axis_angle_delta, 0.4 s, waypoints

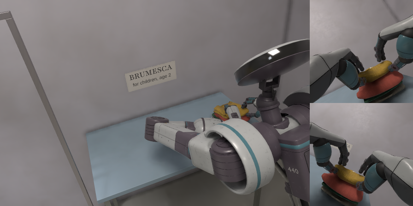R 569 -331 117, 75 21 -63, 64 3 77, 32, tips 22 32 153, 30 84 154, 6 85 154. L 588 -224 115, 70 -33 -64, -63 14 -76, 24, tips 21 -36 153, 30 -81 154, 6 -80 154. Base. Camera -385 609 1030, 80 -30 -53, -42 -90 -13

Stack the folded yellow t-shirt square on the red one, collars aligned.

right position: -2.7 0.2 0.2; rotation: -0.07 1.00 -0.03 2.3; thumb: 0.0 0.0 0.0; index: 0.0 0.0 0.0; middle: 0.0 0.0 0.0
left position: -2.7 0.2 0.2; rotation: 0.18 0.98 0.02 2.1; gripper: 3.1; thumb: 0.0 0.4 0.0; index: 0.0 -0.3 0.0; middle: 0.0 -0.4 0.0
base: 0.0 0.0 0.0
